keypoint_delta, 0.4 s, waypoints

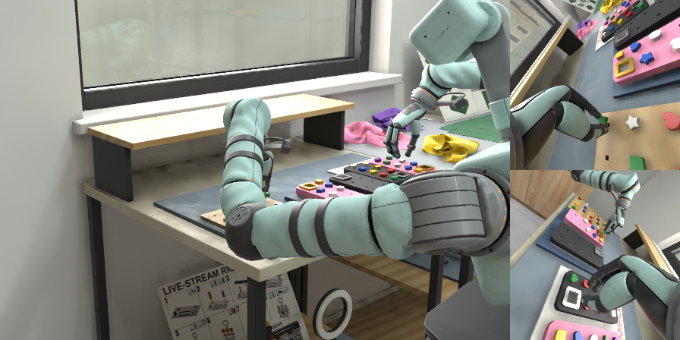R 340 394 1494, -2 100 -1, -95 -2 -32, 15, tips 12 25 104, 18 53 105, 3 53 106. L 19 437 1345, 0 100 2, -22 2 -97, 4, tips 12 -28 105, 13 -52 106, 5 -37 58. Base. Camera 479, 0 28 96, 100 0 0

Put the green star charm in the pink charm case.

R501500499503499502495499499t500500500i500499500m500500500 L560470490501500504499500496t501495499i501505498m500500499 B500499500
